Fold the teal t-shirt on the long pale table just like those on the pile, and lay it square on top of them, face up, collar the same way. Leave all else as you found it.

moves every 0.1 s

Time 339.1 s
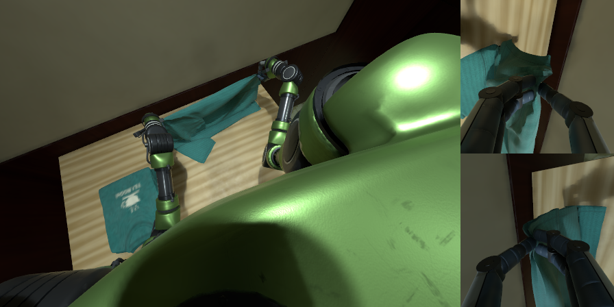C568 R541653427471579554543561433000t500490645i512503646m488504647e547647305 L415653349470579554458439567000t500508647i512490647m488491647e446651227

L500499499
hold
hold
hold
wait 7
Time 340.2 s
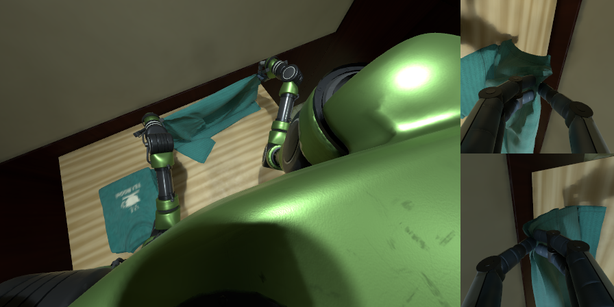C568 R541653427471579554543561433000t500490645i512503646m488504647e547647305 L416653349470579554458439567000t500508647i512490647m488491647e446651227

R504502491501500501500 L504503491501500501500
R509507484502500501500 L509508484502500501500
R512512478502500501500 L513512478502500501500
R513514476502500501500 L514514475503500501500
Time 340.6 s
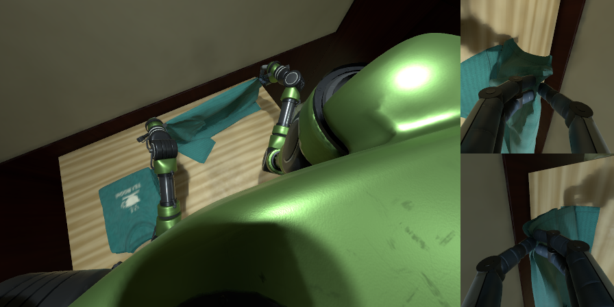C568 R544656422470578555543562434000t500490645i512503646m488504647e547648301 L419655344469578555458437566000t500508647i512490647m488491647e447652222

R514516475502500501500 L514517475
R514519475 L513520475
R514521475 L514522475
R514524474 L514525474
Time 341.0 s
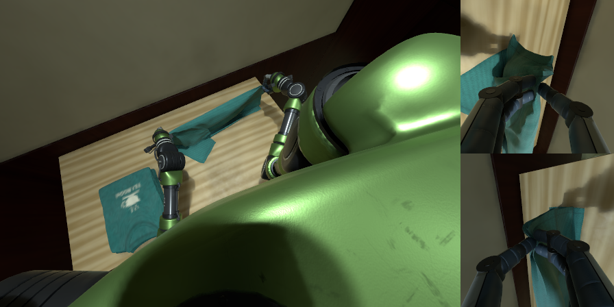C568 R549663414469577556542564435000t500490645i512503646m488504647e546650293 L424663336469577556459436565000t500508647i512490647m488491647e447652211

R516528473499500500500 L516528473499500500500
R517531472 L516531472
R517533472499500499500 L516533472499500499500
R516534472499500499500 L516534472499500499500
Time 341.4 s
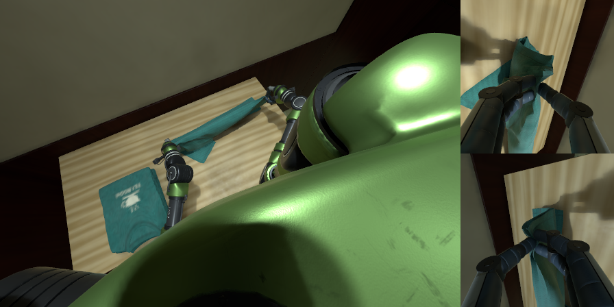C568 R554674405470578555542563435000t500490645i512503646m488504647e544651285 L429674327469578555458437565000t500508647i512490647m488491647e445650200

R515533473498500499500 L515534473498500499500
R515532474498500499500 L515533474498500499500
R514530475498500499500 L514531475498500499500
R514529477498500499500 L514529476498500498500
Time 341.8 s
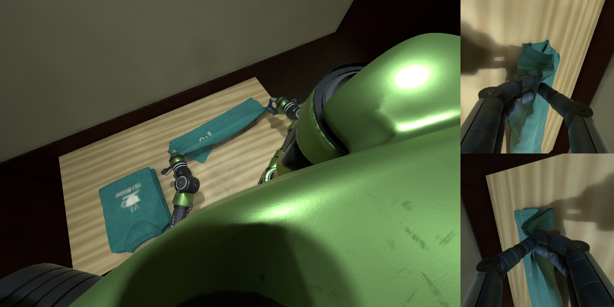C568 R560685396470579554543561434000t500490645i512503646m488504647e542652280 L434685319470579553458439567000t500508647i512490647m488491647e442648193

R513527478497500498500 L513528477498500498500
R513526479497500498500 L512526479497500498500
R512525479497501498500 L511526479497500499500
R511524480497500499500 L511524480497500499500
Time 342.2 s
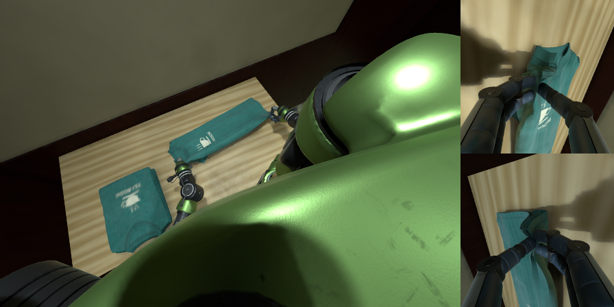C568 R564695389472581551544558431000t500490645i512503646m488504647e541652277 L439694312472581551456442569000t500508647i512490647m488491647e439647189

R511522481497500498500 L510522481497500499500
R510519483 L510520483497500498500
R509517484498500499500 L509518484
R509515486498500499500 L509516486498500498500
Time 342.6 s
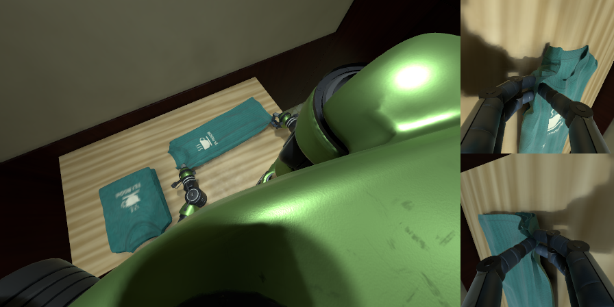C568 R568702383473583549545556430000t500490645i512503646m488504647e540652275 L442702306473583549455445570000t500508647i512490647m488491647e435646188

R508513487497500499500 L508513487498500499500
R507512488 L507512487498500499500
R507510488498500499500 L506510488498500499500
R506508489498500499500 L505508489
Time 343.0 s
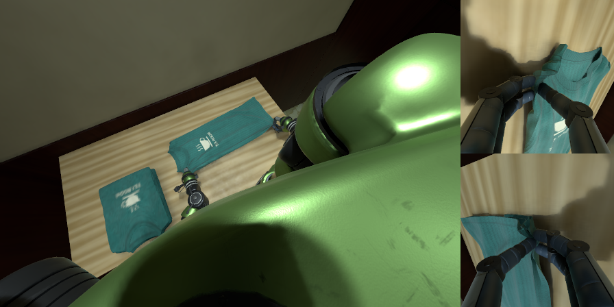C568 R570706379474584547546553429000t500490645i512503646m488504647e539652275 L445706302474585547455447572000t500508647i512490647m488491647e433646187

R504505493 L504505493
R502502496
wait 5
L500500500
hold
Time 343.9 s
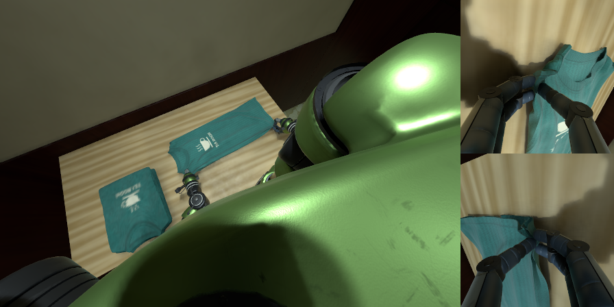C568 R571707378474585546546552428000t500490645i512503646m488504647e539652275 L446707301474585546455447572000t500508647i512490647m488491647e432645187

hold
hold
R501500498 L501500497
R502500496501500500500 L503500495
R504500494 L504500493
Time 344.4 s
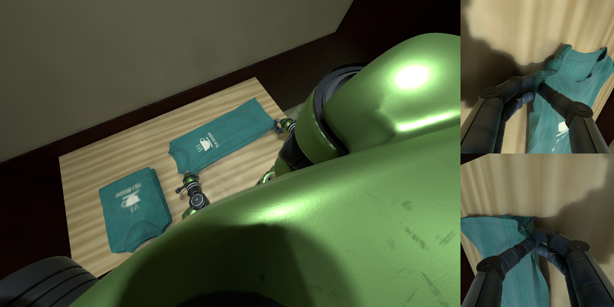C568 R571707377474585546546553428000t500490645i512503646m488504647e539652275 L446707300474585546455447572000t500508647i512490647m488491647e431645187

R504500492 L505500492
R505500491501500500500 L505500491501500501500
R505500491 L505500490
R505500493 L505501491
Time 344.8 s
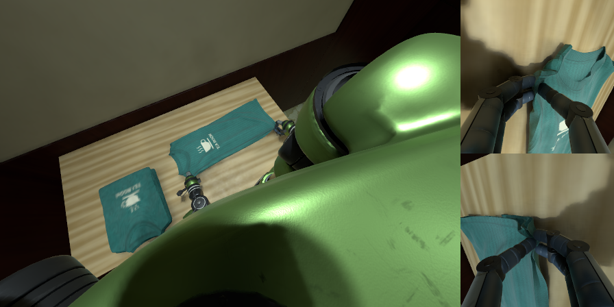C568 R573707375474584547546554429000t500490645i512503646m488504647e538652274 L448707297474584547455446571000t500508647i512490647m488491647e429645187

R504500494 L504501492
hold
hold
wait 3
R500499499t500512494i500492496m500491495 L501499499t500484491i500511495m500512494
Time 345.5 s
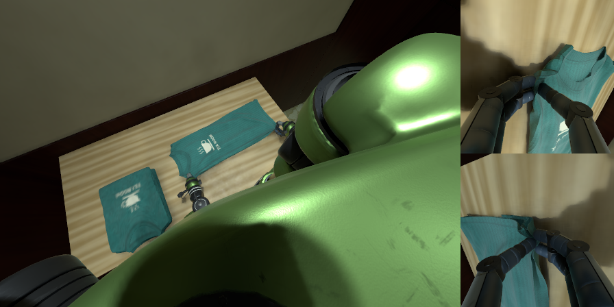C568 R574708374474584547546553429000t500490645i512503646m488504647e538652274 L449707296474584547455446571000t500508647i512490647m488491647e427644187

R501498498t500500498i500505499m500505499 L501498498t500499496i500499498m500500497
R501497497t500485500i500520500m500520500 L501497498t500516499i500486500m500485499
R501497497t500480501i500525501m500522500 L501497497t500522499i500481500m500480500
R501497497t500480502i500523501m500522501 L501497497t500523500i500481501m500480501
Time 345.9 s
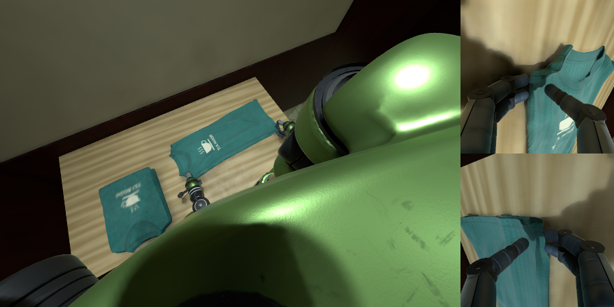C568 R574707373474584547546554429028t500476645i512521647m488520646e538652274 L449707295473584547455446571029t500523645i512477646m488477646e426644187

R501497497t500490500i500512500m500512500 L502497497t500512500i500490500m500489500
R502497497t500496500 L502497497t500504500i500496500m500496500
R502496497i500501500 L502497497
R502496496 L502497496m500501500
